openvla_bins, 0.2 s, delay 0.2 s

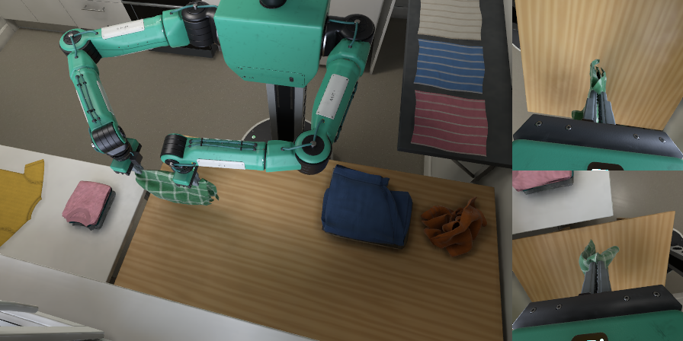R -405 -4 1127, 9 43 90, 23 -89 41, 2. L -200 35 1085, 11 44 89, -23 88 -41, 5. Base. Camera 1984, -9 -43 -90

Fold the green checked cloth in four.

129 128 128 128 128 128 0 128 128 128 128 128 128 16 128 128 128
